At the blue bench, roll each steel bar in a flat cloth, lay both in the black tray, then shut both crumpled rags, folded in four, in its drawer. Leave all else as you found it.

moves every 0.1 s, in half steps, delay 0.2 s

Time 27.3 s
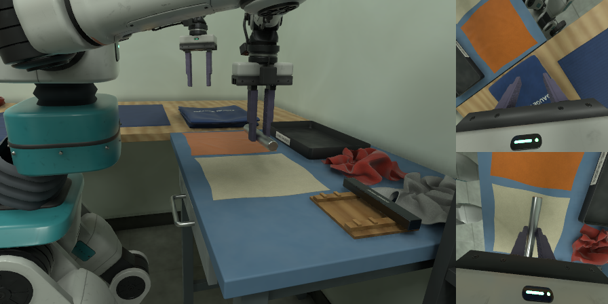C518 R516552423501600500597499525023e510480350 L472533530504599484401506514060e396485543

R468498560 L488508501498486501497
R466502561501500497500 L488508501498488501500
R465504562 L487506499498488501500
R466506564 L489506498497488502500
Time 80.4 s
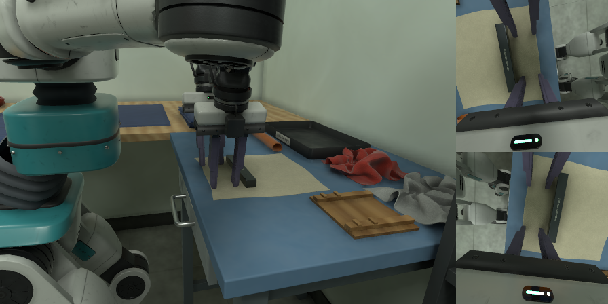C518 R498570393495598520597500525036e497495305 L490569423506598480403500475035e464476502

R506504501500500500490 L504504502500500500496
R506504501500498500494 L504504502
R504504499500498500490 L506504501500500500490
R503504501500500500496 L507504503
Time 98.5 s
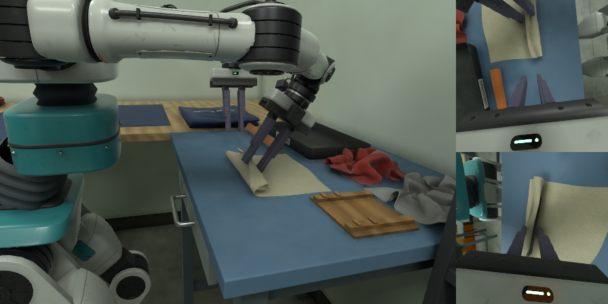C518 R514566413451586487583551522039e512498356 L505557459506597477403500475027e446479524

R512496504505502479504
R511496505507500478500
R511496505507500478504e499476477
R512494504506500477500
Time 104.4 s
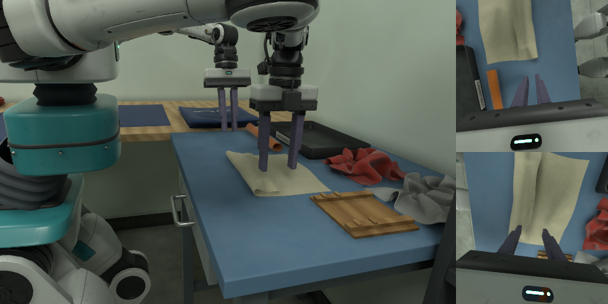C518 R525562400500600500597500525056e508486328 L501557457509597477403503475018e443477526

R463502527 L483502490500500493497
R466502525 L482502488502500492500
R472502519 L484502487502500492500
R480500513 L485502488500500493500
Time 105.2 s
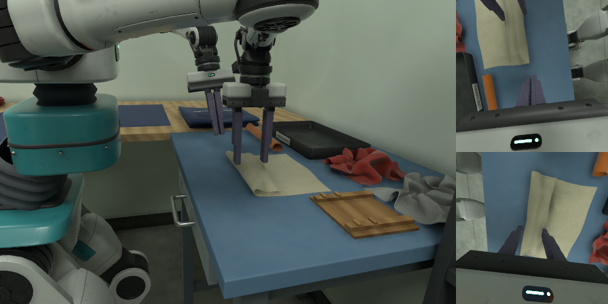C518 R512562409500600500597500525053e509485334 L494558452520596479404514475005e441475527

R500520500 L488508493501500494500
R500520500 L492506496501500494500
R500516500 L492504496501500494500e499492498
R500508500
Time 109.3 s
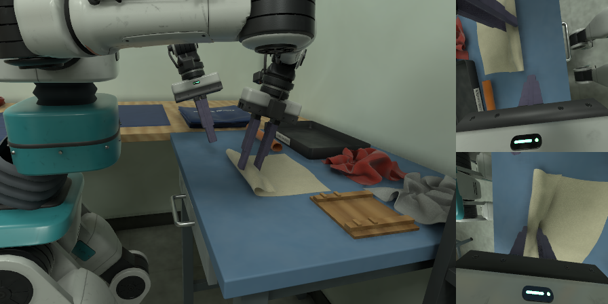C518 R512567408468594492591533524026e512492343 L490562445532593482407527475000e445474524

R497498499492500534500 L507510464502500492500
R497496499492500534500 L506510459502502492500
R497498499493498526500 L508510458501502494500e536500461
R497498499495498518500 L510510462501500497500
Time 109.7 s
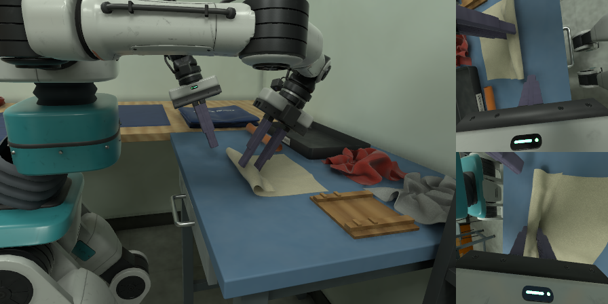C518 R511566408445582486580557520026e512498353 L492564437537591483408532476000e452475517

R499498498497500509500 L511508463
L513508465
L514508467
L515508466
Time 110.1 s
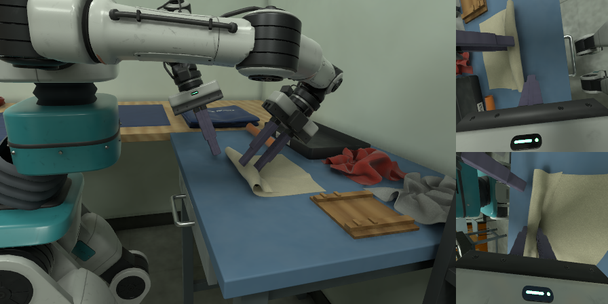C518 R511566408438576484574564519026e512501358 L494566429538591484409534476000e459476509

L518506466
L518506469
L515506473
L515504476
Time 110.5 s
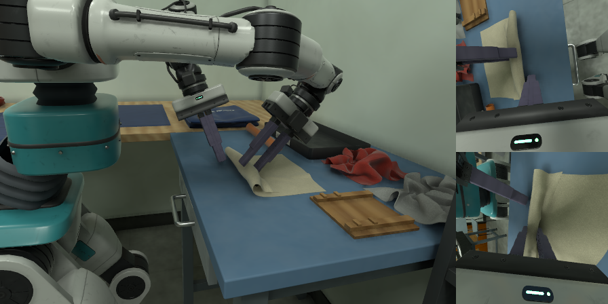C518 R511566408438577484574564519026e512501358 L498567422538591484409533476000e464478502

L514502481e510498479
L510502486
L506502491
hold
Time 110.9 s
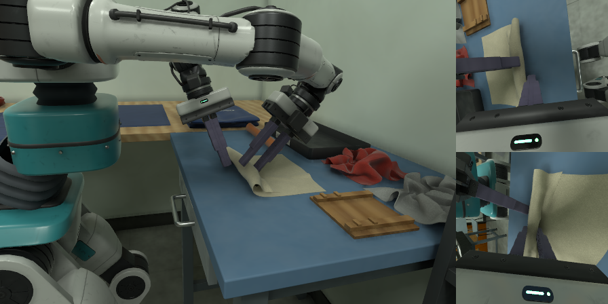C518 R511566408438577484574564519026e512501358 L501568418538591484409533476000e466478498

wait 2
L501500502
L504500502
L506500501
L506498501
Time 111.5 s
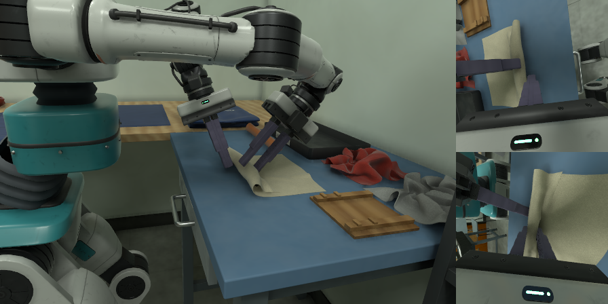C518 R511566408438577484574564519026e512501358 L501568418538591483409534476000e467478498

hold
hold
hold
R498500501500500500510
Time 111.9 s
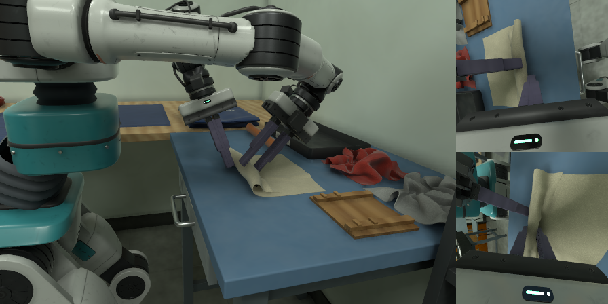C518 R511566408438577484574564519026e512501358 L502568418538591483409533476000e467478498

R497498499500500500503
R497498499501500502505
hold
R499502498
R497500499500498500505
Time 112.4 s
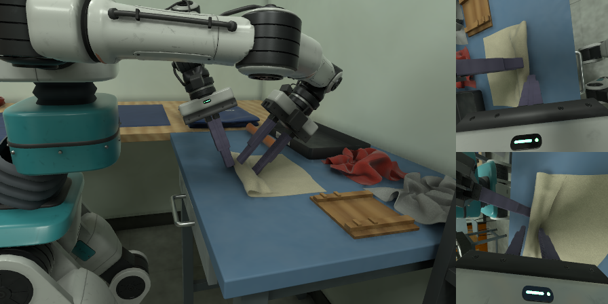C518 R511566408438577484574564519029e512501357 L502568418538591483409534476000e466478498

R497498499500500500504
hold
R502496499
R504490499501500497500
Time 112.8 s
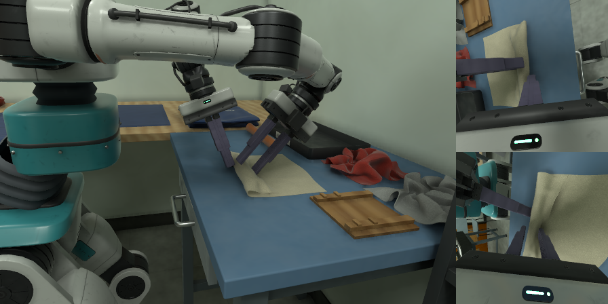C518 R510565408437576484574565519035e512501357 L502568418538591483409534476000e466478498

R510484501504502495500
R514480500507502496500
R516480499507504496500
R514482500506504494500
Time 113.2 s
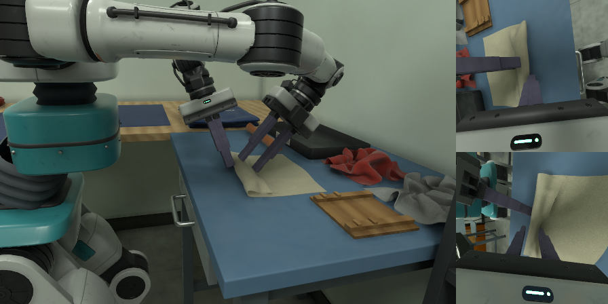C518 R513562408440579487576562520035e512499355 L502568418538591483409534476000e466478498

R511488498504502492500 L503498501
R507492496506502491500
R506496494508502490497 L506496501
R504498492507502488500 L506496501
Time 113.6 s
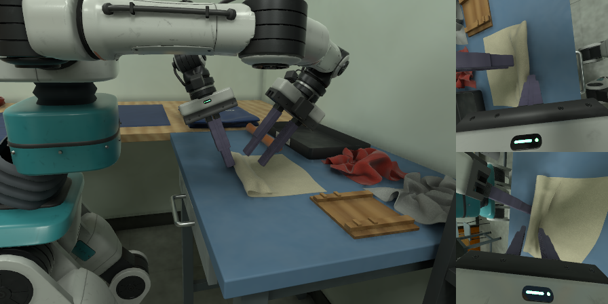C518 R515560407444582491580557521035e512496350 L502568418538591483409534476000e466478498

R504498492505502487500 L508496502
R503498491507502486500e496480462 L509494503
R503498491507502486497 L509494503
R504498492505502487500 L509494503
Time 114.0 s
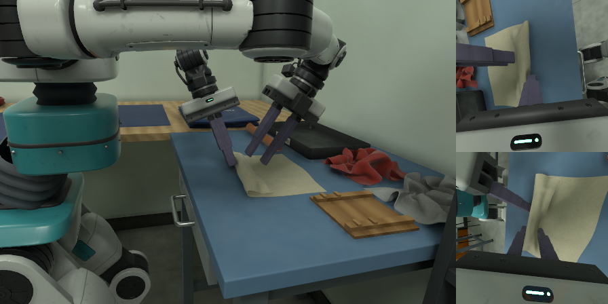C518 R515559406452588496585547522032e512493342 L504567418538591483409533476000e466478498

R504498492505500489500 L508498502
R504498495503500491500 L506498501
R502500496503500493500 L503498501
hold
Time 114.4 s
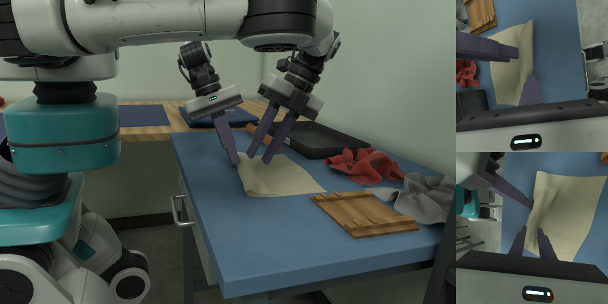C518 R516559404461592500589538523029e511491337 L505566419538591483409533476000e466478498

hold
hold
R497500502499500496504 L493496514501500497500
R493502504501500490512 L484494530501500497510
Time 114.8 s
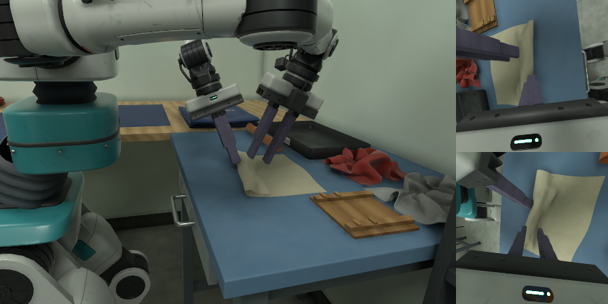C518 R516559404462592501590537524029e511491336 L506566419538591483409534476000e466477499

R493502507500500486500 L477490542501500497507
R491502508499498481520 L475488546502500496500
R490504509500498478500 L473488552
R490504509500498478507 L472488555502498496504e461486543
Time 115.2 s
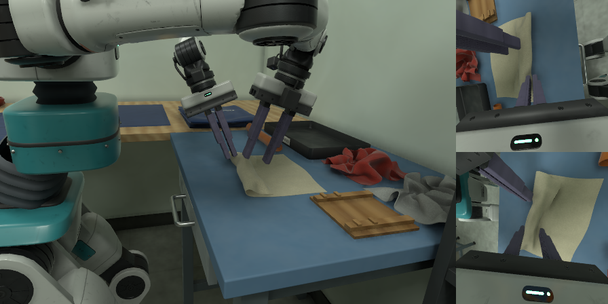C518 R515559405472596500593528524049e510489334 L501564427540590484410536476005e461476506

R491504508499498481500 L473490552502498496500e460484541
R493504507500500483504 L474490547503500498506
R492506506500500483500 L477492542503500498500
R493506507500500486500 L480496535503500498506
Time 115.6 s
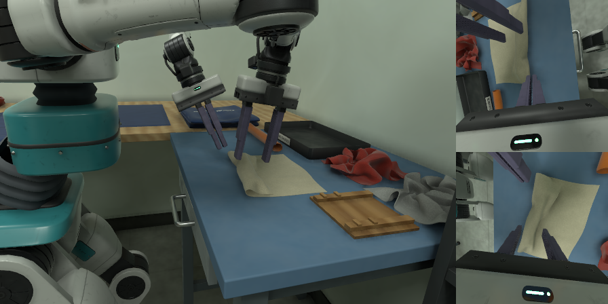C518 R513560407486599500596513525060e510486333 L496561438543589485411539477008e453473516

R496510505501500490500 L483498526503498498500
R498516504500500493500 L486500519503498498504
R497522502500500493500 L488500515505498497500
R497524502500500493500 L491500516
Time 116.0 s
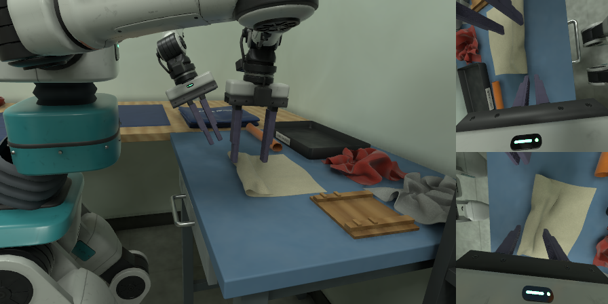C518 R512563408496600500597504525060e510486334 L491561445545588488412542477018e448473521

R497522502501500494500 L492500513504498499500
R498518501499500496500 L494500509
R500510500 L495500503502500499500
L498500501502500499503
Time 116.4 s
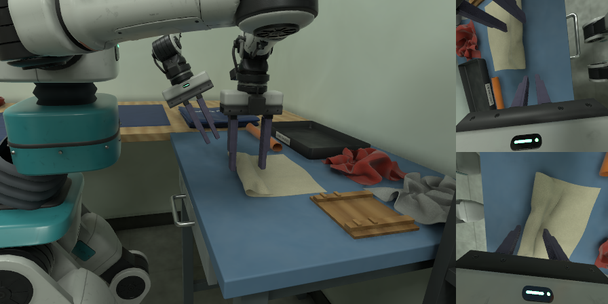C518 R511567409500600500597500525060e510487335 L490561447546588491413543477018e447473522

hold
hold
hold
hold
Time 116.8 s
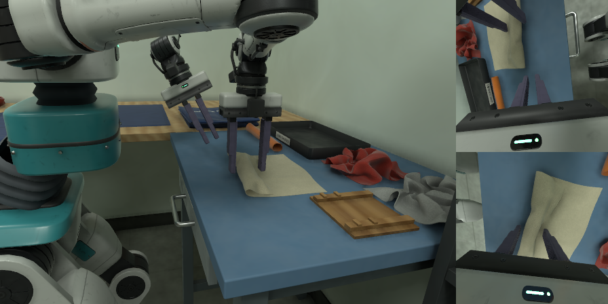C518 R511568409500600500597500525060e510487335 L490561447547588491413544477018e447473521

hold
hold
R500500500500500500497
hold
R500500500500500500491
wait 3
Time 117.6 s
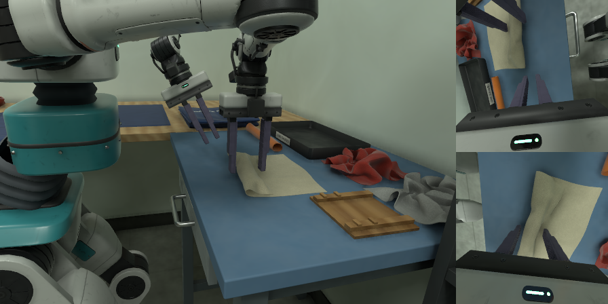C518 R511568409500600500597500525051e510487335 L490561447547588491413544477021e447473521

R500500500500500500491
hold
hold
hold
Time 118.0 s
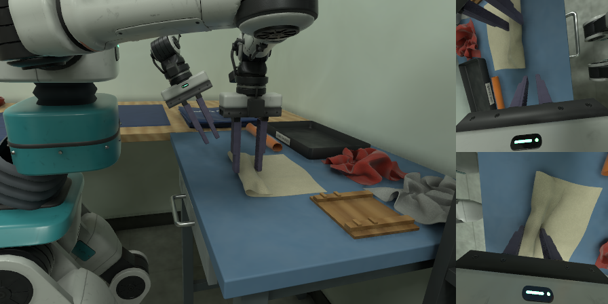C518 R511568409500600500597500525042e510487335 L490561447547588491413544477021e447473521

R500500500500500500488
hold
R500500500500500500497
Re499492498
R500500500500498500490
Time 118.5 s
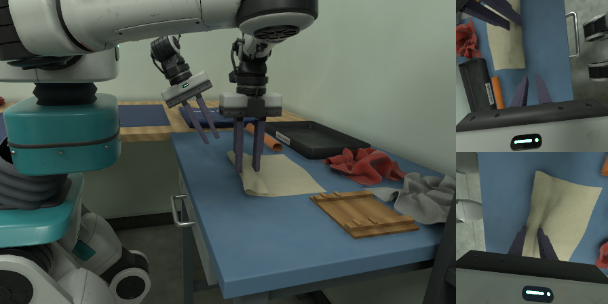C518 R511567409500600500597500525028e510487335 L490561447547588491413544477021e447473521

R500500500500498500490
R500500500500500500490
R498500501500500500490
R498500501500500500490
hold
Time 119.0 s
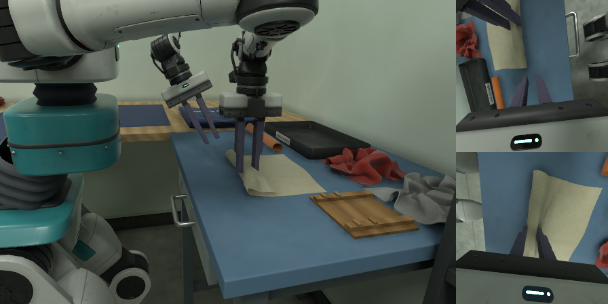C518 R511568409500600500597500525026e510486335 L490561447547588491413544477021e447473521

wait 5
R499500498500500507500 L502500496502500499500
R499500498497500514500 L503500491503498498503
R499498498495500518500 L505500487505498497500
R497498499495500521500 L504498485505498497505
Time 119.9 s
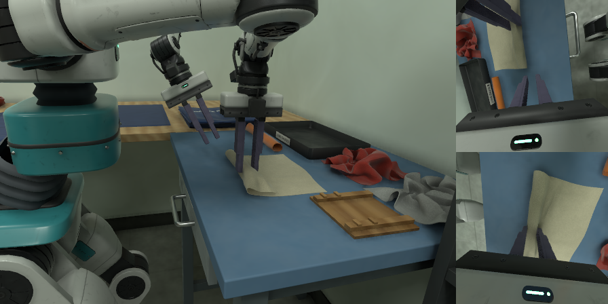C518 R511567409495600499597505525026e510487335 L490561446547588493414545477021e449472520

R497498499493500522500 L503498483505498497500e526488463
R497496499494500523500 L504498481507498496503
R497496499494500523500 L507498481507496496500
R497498499494500523500 L508498480507496496500
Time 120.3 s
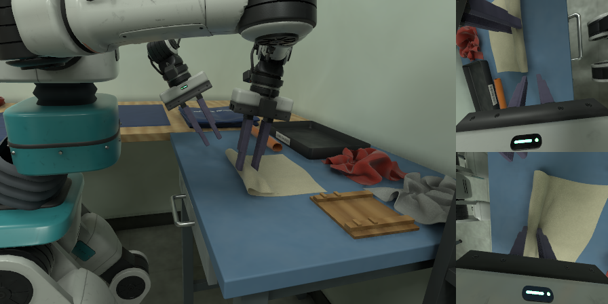C518 R511567409478597494594523524026e511490339 L491560442550587497415548478029e455470512

R497498499492500524500 L508498480507496496500
R497498499492500524500 L505498479507498496500
R497498499494500523500 L506498477507498496500
R494498499495500525500 L508498476506496494504
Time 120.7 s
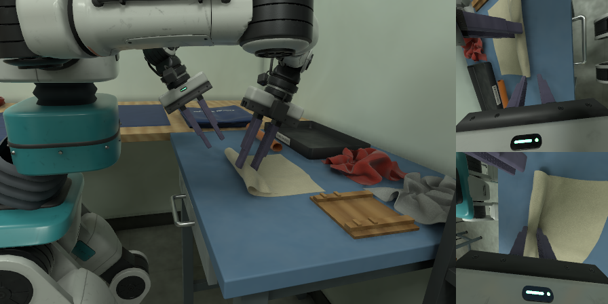C518 R510566408460591489588541523026e512493346 L493560438553585503417552478029e460470503

R493498497493500526500 L508498473507496493500
R493498497492500527500 L510498472508496494500
R493498497492498527500 L510498469508496494500
R492498498493498526500 L510498469507496493505
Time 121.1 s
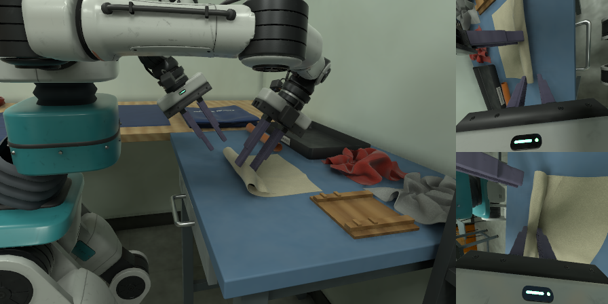C518 R509566408443581485578559520026e512499353 L495560432556582509420557479029e466470492

R493500500494500523500 L510498469506498494500
R494498499495500521500e495510539 L511498471504498495500
R496498498496500515500 L511498473505498497500
R497500499497500509500 L511500473502498496500
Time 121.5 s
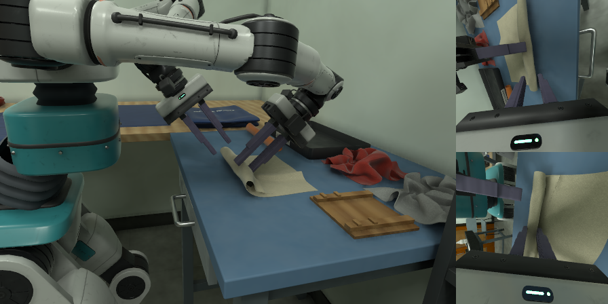C518 R508566408429568482565574517026e511503362 L497559425560579514424561480034e469470481

L511502473501500497500
L512504475501500497500
L512508478
L513512479501500497500
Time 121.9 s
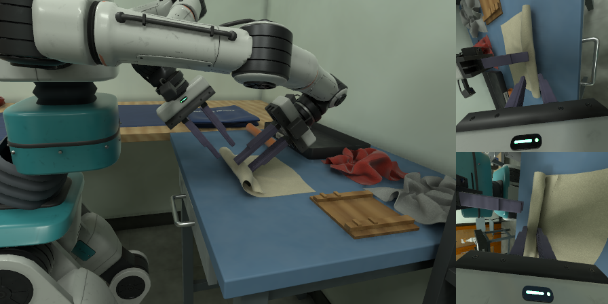C518 R507566408426564480562576516026e511504365 L500560420561578516425563480034e471472474

L512512482
L508508487
L506504494
hold
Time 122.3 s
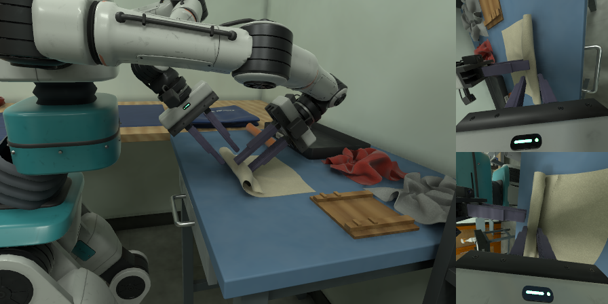C518 R507566408426565481563576516026e511504364 L502562416562577517426564480034e472474469

L500500500
hold
L500500500
L503504501
L507508503
L508510502
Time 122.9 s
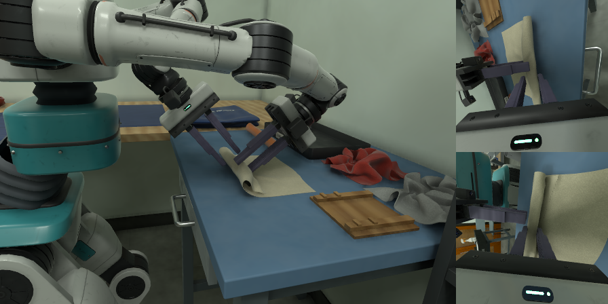C518 R507566408426565481563576516026e511504364 L502562416562577517426564480034e472474469

L508512502
L508510502
L506508501
hold
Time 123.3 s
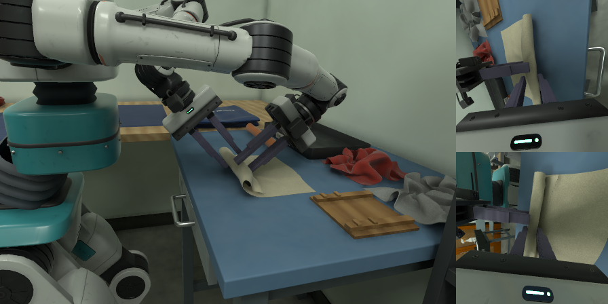C518 R507566408426565481563576516026e511504364 L504565416562577517426564480034e473476470

hold
L501500502500500500497
hold
L500500500
L499500498500500500490
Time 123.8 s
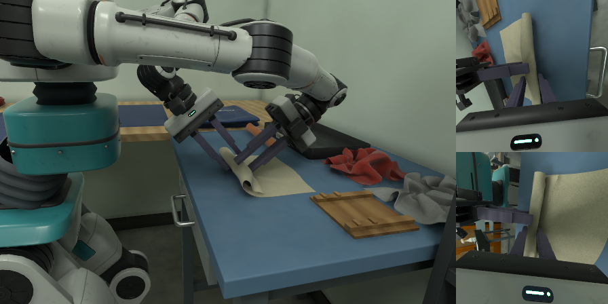C518 R507566408426565481563576516026e511504364 L504565417562577517426564480034e473476470

hold
L500500500e498494497
hold
hold
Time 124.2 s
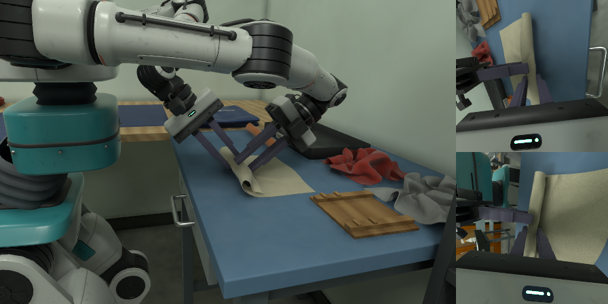C518 R507566408426565481563576516026e511504364 L504565416562577516426564480024e473476469

hold
L500500500500500500490
L500500500500500500490
L500500500500500500490
L502500499500500500490
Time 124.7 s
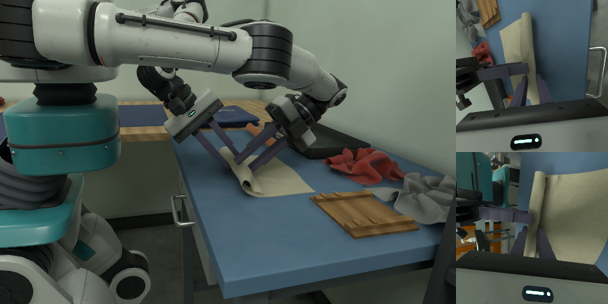C518 R507566408426565481563576516026e511504364 L504565416562577517426564480021e472475469

L503500501500500500490
L503498501500500500490
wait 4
R497500499500500500510
R497500499500500500508
R496498498e501492494
R496498498501500502510e502490499
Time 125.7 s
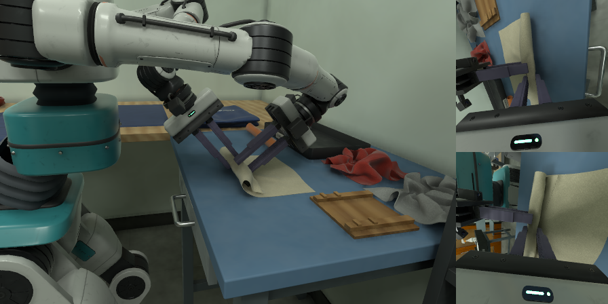C518 R507566408426564481562577516026e511504364 L504565416561577517425564481020e472475469

R496498498e502494499
R497500499500500500500e500502493
R500496500e499500496
R506492501502500499500
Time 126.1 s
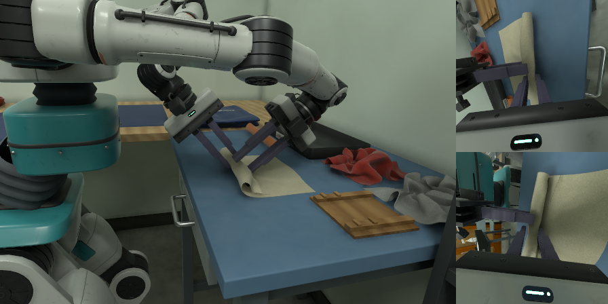C518 R507565408426564481562577516034e511503364 L504565416561577516425563481020e472475469

R513486501502502496500
R514482500504502495500
R514480500506502494500
R515484497506504491500
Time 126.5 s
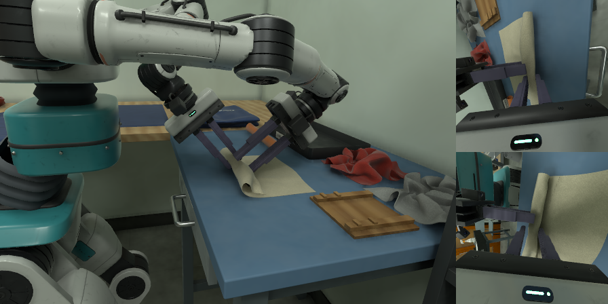C518 R509563408427566482564575516036e512501363 L504566416561577517425563481020e472475469

R514486493505504489500 L499498498499500503500
R513486487508504487497 L500498500497500509500
R512486478510504483497 L503498501494500516500
R514486471511504481500 L503498501493500522500
